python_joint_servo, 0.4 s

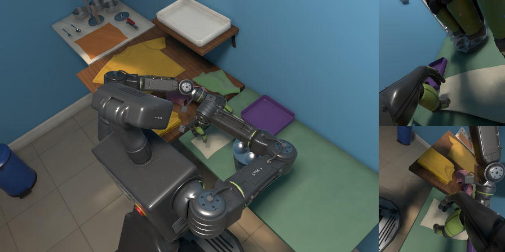R joints 72 3 -86 102 64 -70 19, 321 150 117, -3 -17 -99, 18 97 -17, 41, tips 15 19 124, 24 75 125, 6 74 126, -10 40 66, -21 39 60. L joints 63 60 -89 97 118 -26 -60, 485 187 55, 17 -22 -96, -40 87 -27, 41, tips 15 -19 124, 24 -75 125, 6 -75 125, -10 -40 66, -22 -39 60. Torso joints 442. Base. Camera -121 -529 1182, 33 55 -77, 72 -67 -18
right.servo_j([1.248, 0.051, -1.507, 1.788, 1.110, -1.230, 0.340])
right.gripper.move(0.041)
right.move_thumb(0.015, 0.019, 0.124)
right.move_index(0.024, 0.075, 0.125)
right.move_middle(0.006, 0.074, 0.126)
right.move_ring(-0.010, 0.040, 0.066)
right.move_little(-0.021, 0.039, 0.060)
left.servo_j([1.104, 1.048, -1.551, 1.686, 2.053, -0.448, -1.040])
left.gripper.move(0.041)
left.move_thumb(0.015, -0.019, 0.124)
left.move_index(0.024, -0.075, 0.125)
left.move_middle(0.006, -0.075, 0.125)
left.move_ring(-0.010, -0.040, 0.066)
left.move_little(-0.022, -0.039, 0.060)
torso.move(0.442)
base.move(0.000, 0.000, 0.000)

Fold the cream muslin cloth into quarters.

right.servo_j([1.268, 0.231, -1.441, 2.036, 1.131, -1.235, 0.386])
right.move_index(0.023, 0.074, 0.125)
left.servo_j([1.350, 1.063, -1.887, 1.850, 1.420, -0.240, -0.175])
left.move_middle(0.006, -0.076, 0.125)
left.move_little(-0.021, -0.039, 0.059)
